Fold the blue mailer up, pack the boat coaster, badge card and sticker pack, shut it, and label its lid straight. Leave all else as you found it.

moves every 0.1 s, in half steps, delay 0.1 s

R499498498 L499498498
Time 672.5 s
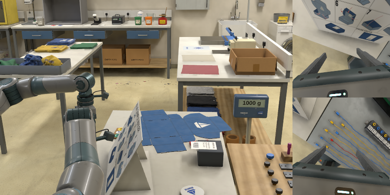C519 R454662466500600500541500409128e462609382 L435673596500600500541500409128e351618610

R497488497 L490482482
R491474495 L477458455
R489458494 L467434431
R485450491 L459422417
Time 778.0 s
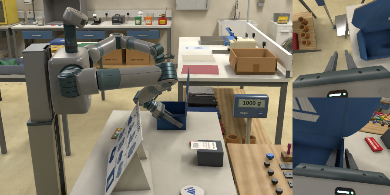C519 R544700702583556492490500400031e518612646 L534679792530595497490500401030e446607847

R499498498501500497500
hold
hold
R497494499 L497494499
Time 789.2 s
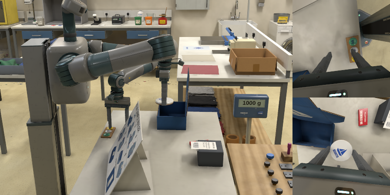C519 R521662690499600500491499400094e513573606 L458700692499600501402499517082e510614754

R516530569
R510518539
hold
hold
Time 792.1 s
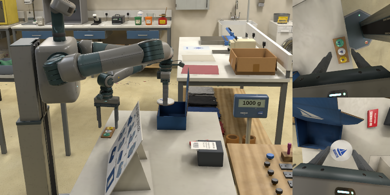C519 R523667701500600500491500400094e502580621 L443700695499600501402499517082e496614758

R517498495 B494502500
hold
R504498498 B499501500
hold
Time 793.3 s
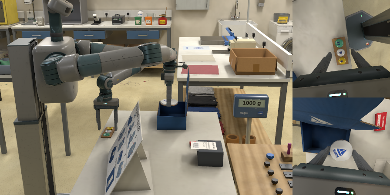C519 R529673713499600499491499400094e501587636 L443704695500600500401500513082e492617761

R515602546
R507616523 L497506499
R501624508
R500620500e497578519
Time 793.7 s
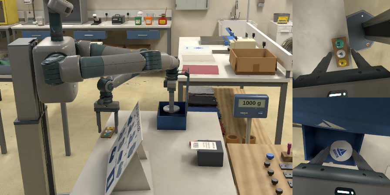C519 R532688723500600499491499400094e501598648 L443708696500600500401500513082e492620761

R499594498e496562517
R497562499e496540512
R497532499
hold
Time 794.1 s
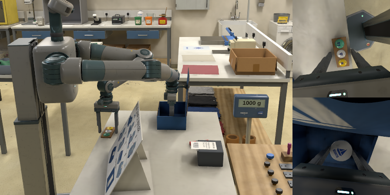C519 R533705723500600500491500400094e501609650 L444708696500600500401500513082e492620761

hold
hold
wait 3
L497498497
hold
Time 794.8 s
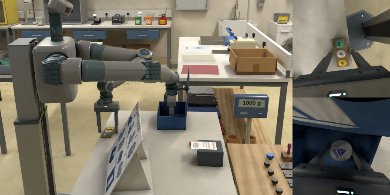C519 R533707723500600500491500400094e501610650 L444708696500600500401500513082e492620761

hold
hold
hold
R498498501500498500510 L497498499500498500471
hold
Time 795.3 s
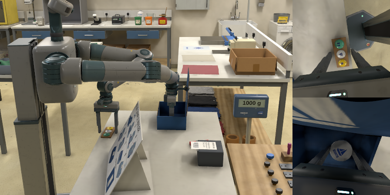C519 R533707723500600500491500400094e501610650 L443708695500600500401500513082e492620761

hold
R497498499
R497486499
R497466499 L499500498500500500495
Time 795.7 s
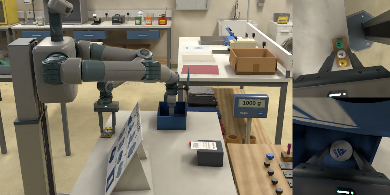C519 R533707724500600500491500400104e501610650 L443707695500600500401500512056e492620761

R499434498 L499490498
R499404498 L499470498
R498380494 L498438501503494501500
R491370489 L498404501505484502500
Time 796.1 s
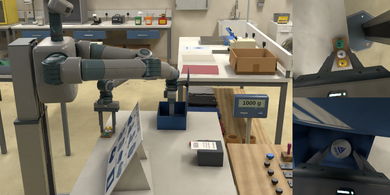C519 R533699723500600500491500400104e501605649 L444706695500600500401500512056e492619761

R486372471500498500500 L501380502506472504500
R477386445500494500500 L509368505507462506500
R471404419500492500500e497430410 L530380520503454503500
R464420398500490500500 L561406537498448496500
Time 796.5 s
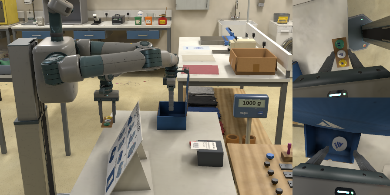C519 R531679720501600500493500400104e501592642 L444689695498600502400498499056e493606761

R458432390501488502500 L590440554495444493500
R457438386499488503500 L609468563495444493500
R462448384499488503500 L617486568498446496500
R475460378498488501500 L620496569499446498500
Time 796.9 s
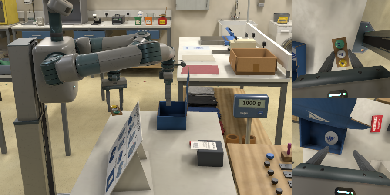C519 R525667703501600501499501400104e500582623 L456677702499600500405499469056e490596778

R498486380498488501500e477492397 L622498570502446499500
R531518392498488501500 L622498570501446497500e460496592
R557548409499490503500 L622498570501448497500e463494578
R574568424499490503500 L622498570501448497500
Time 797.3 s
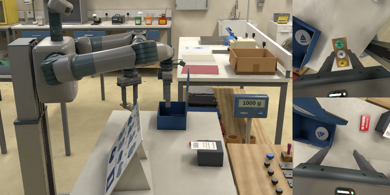C519 R524663684501600500505500400104e496579605 L476677713499600500418499442056e484595797

R584578430500492500500 L622498570500448500500
R586580436499492498500 L621500571500446500500
R588580435499492498500 L619498572501446497500
R586580436499492498500 L621498571501446497500
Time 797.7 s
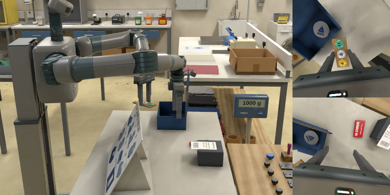C519 R537675672500600500511500401104e496588600 L497677725499600500439499421056e479595807

R586580436499492498500 L620498569501448497500e491500515
R588580435499492498500 L622498568501448497500
R589580437499492498500 L619506567501448497500
R589578437499492498500 L614524565501450497500
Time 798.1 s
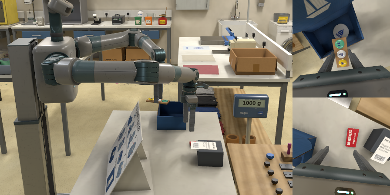C519 R552688662499600500515500401104e497598600 L516677736499600500465500406056e477596810

R572564448 L592556555501460497500
R544540466 L563590537501472497500
L533618521e510568483
L512632508e510574478
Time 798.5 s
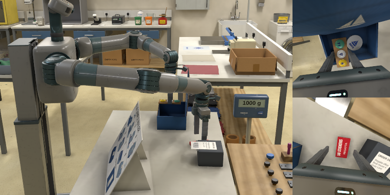C519 R564699653499600500519500402104e498608605 L533684745499600500488500401056e478601809

L501618502499498498500e508566482
L497588499
L497552499
hold
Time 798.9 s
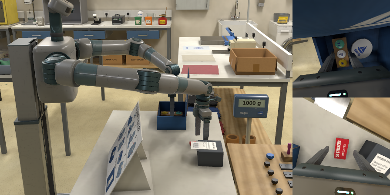C519 R565700653500600500519500402104e498608605 L534704746500600500491500400056e479611807

hold
hold
hold
hold
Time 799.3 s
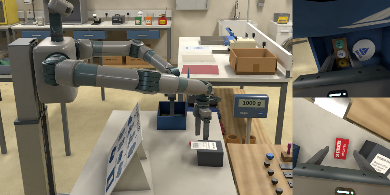C519 R565700653500600500519500402104e498608605 L534707746500600500491500400056e479613806

R496510500500500500480
R496522500 L497498499
R496532500
R496534500
R496528500
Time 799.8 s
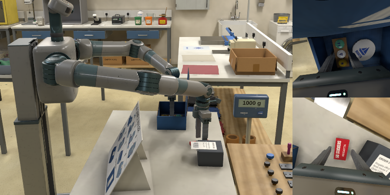C519 R565703653500600500519500402084e498610605 L534707746500600500491500400056e479613806

R496522500
hold
R496506500
hold
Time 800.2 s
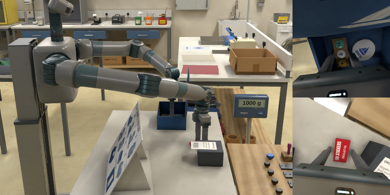C519 R564707653500600500519500402084e498612606 L534707746500600500491500400056e479613806

hold
hold
R497498499500500500471 L498498501500500500510
hold
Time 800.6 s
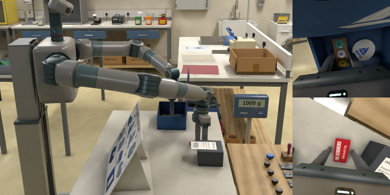C519 R564708653500600500519500402084e498613606 L534707746500600500491500400056e479613806

hold
L497498499
R498494501 L497494499
R498478501500500500496 L497476499
R493458503e499474498 L497452499
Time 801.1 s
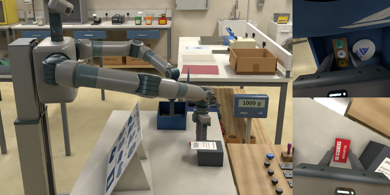C519 R564708653500600500519500402058e498613606 L534707746500600500491500400066e479613806

R471436519502502499500e498456486 L498418501
R442422537500506500500 L498390501
R422414552500508500500 L495374509
R412410558500508500500 L491372521
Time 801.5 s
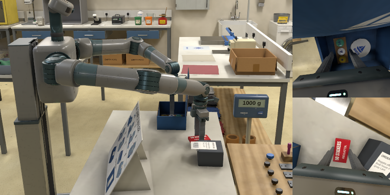C519 R561700655500600500518500402058e498606603 L535696746500600500491500400066e478607808

R411412561501508502500 L486394554e473442539
R409412562501508502500 L478418583
R409412562501508502500 L471446607
R410410564501506502500 L468466620
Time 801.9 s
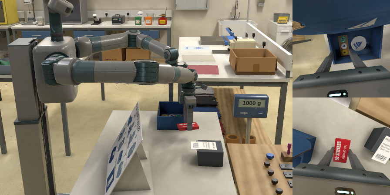C519 R547686665501600500513500401058e496596599 L533678753501600500491500400066e474598814

R410410564501506502500 L466476627
R410412564499508503500e498440522 L465482629e432494570
R412416565499508503500e499438533 L467484629
R417422571501510502500 L467484629
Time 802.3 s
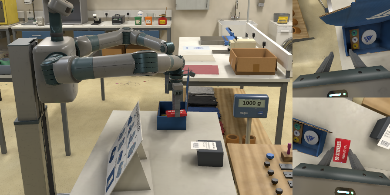C519 R533672675501600500509500400058e495586600 L528674773500600499491499400066e463596828

R439448588501510502500 L467482629
R467480607500512500500 L468484622
R499514617500512500500 L476488588
R520536620500512500500 L486494549
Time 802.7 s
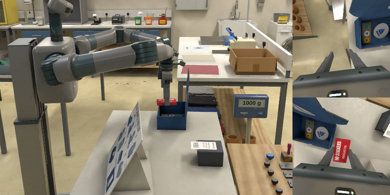C519 R523662689500600500504500400058e496579609 L523671794500600499491499400066e450595839

R533550616502512499500
R536556613502512499500
R536566608502512499500e510556622
R533578599501510497500e505564615
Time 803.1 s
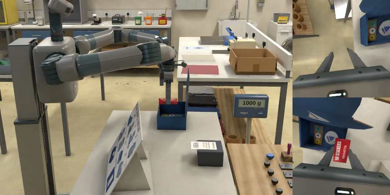C519 R527669708499600499497499400058e500585629 L522671800500600499491499400066e447596841

R525596576501508497500e501570597
R518614549
R510626524
R505628507
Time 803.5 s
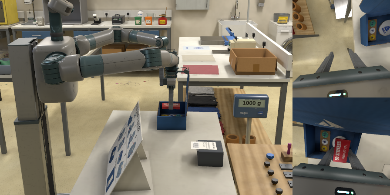C519 R532684722499600499492499400058e501595646 L522671800500600500491500400066e447596841

R501602497
R499568498
R497534499
hold
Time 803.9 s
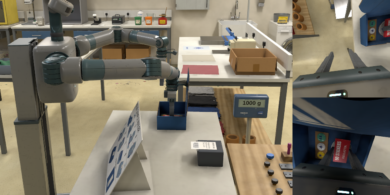C519 R533702723500600500491500400058e501606649 L522671800500600500491500400066e447596841

hold
R498498496
hold
hold
hold
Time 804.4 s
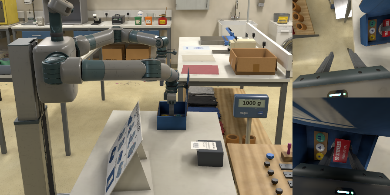C519 R532704723500600500491500400058e501608649 L522671800500600500491500400066e447596841

hold
R498496496 L498496496
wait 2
R497498497500500500510 L511488480497522497503
R497494497 L524480464492546497500
R497476497 L533472449487562495500e535492475
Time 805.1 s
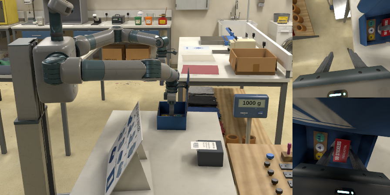C519 R532704723500600500491500400068e501608649 L523670799501600499486499401069e447596841

R498452496 L538470445485570495500e538492471
R499418498 L539468443485570495500e543496467
R497392497502502499500 L539468443484572494500e541504468
R495376489502506499500 L542468446484572492500e546506464
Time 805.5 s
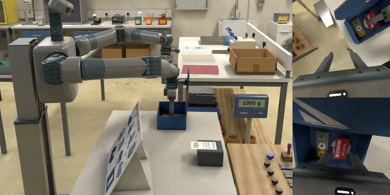C519 R532696723500600500491500400068e501604648 L529666790500600490450492414069e452594837

R494376474503512501500 L546466450483570490500
R490394446505528502500 L555462460483570485500
R485414417510544504500 L565456469483568481500
R481434393513558505500 L571452477482568477500
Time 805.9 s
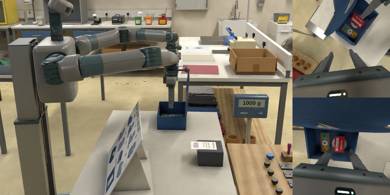C519 R532677719500600502482502402068e501592641 L537660783500598480420488441069e458595832

R479444383515564505500e486458358 L575450482481566475500
R478452379515566505500 L574450486481566475500
R478452379516568506500 L576450486480566474500
R484454383516570506500 L572458476475564476500e561504427
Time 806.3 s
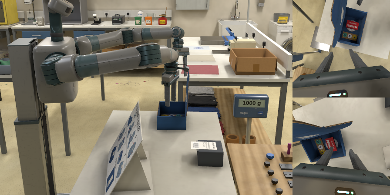C519 R529668700500599510449509414068e499584618 L550653780503595469403495476069e465596826

R497456393515572505500 L564472460470558480500
R523460415512574502500e468480412 L541500433463542489500
R549464441510576498500e478480448 L516526409459524500500
R569468463509578496500e490480480 L498550397462512507500
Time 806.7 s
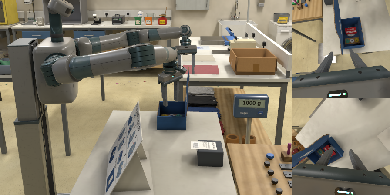C519 R530661684505598518419514443068e493580597 L559649773499588452400502506069e474597815

R579472476508578494500e496482500 L487564397469504513500
R585472480508578492500e500484511 L484568398478500516500
R585472480508576492500e501480517 L483568401487500516500
R568476482506562493500e504486520 L484556420492500512500
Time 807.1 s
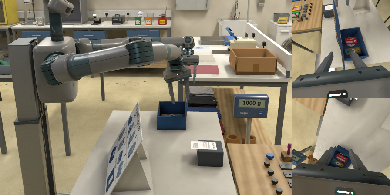C519 R543657680515597518403518483068e491576594 L558660757491578438400496509069e478607809

R549482488504544494500 L489542442497500508500
R526488494503526497500 L491524467
R510492498
hold
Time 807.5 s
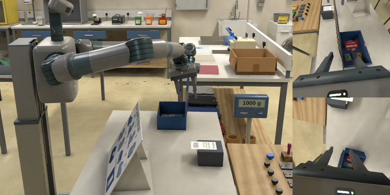C519 R551654678522596516402521508068e491574596 L557667748488576437401492509069e480612804

hold
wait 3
R498500501
L496498500
hold
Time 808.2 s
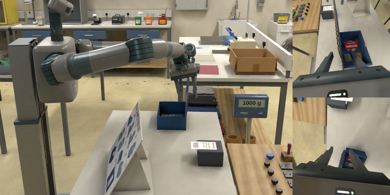C519 R551654678522596516403521509068e491574596 L556667747488576437401492509069e480613804

hold
hold
L497498499500500500460
L497498499500500500460
L497498499500500500460
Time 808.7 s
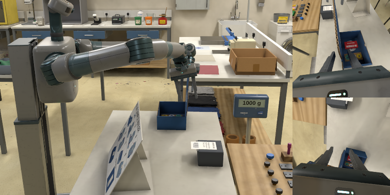C519 R551654678522596516403521509068e491574596 L556667747488576437401492509036e480613805

L497496499500500500472
hold
L496496500
L492498501500500494500
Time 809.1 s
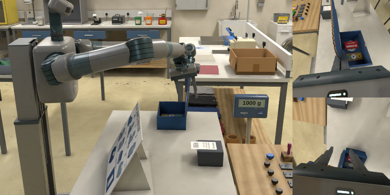C519 R551654678522596516403521509068e491574596 L556667747488576437401492509003e480613804

L486498504498500484500
R511500506 L478498505498500475500
R537504517 L474500504498500468500
R547516535 L472500505497500467500
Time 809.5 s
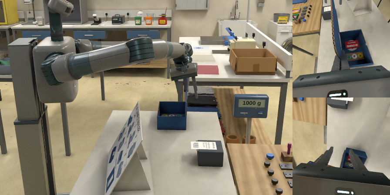C519 R552654678522596516403521509068e491574596 L555667748495577436400501509003e476614811

R538534556 L471502503497500467500
R519542561 L475502502497502473500
R506538556 L483500501499502481500
R493528540 L489500500
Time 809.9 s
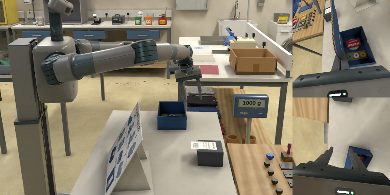C519 R558660686522596516402520509068e495578605 L551667748509575435402518508003e466616823

R479516522
R463512511504498498500
R453510507511498500500
R448512511519496499500
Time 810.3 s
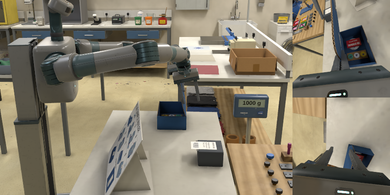C519 R555663691522596516403521509068e497579609 L550667748510575435403521509003e464617825

R446516520525494498500e490522450
R447518535530492498500
R452518550532492498500
R463516563534492499500
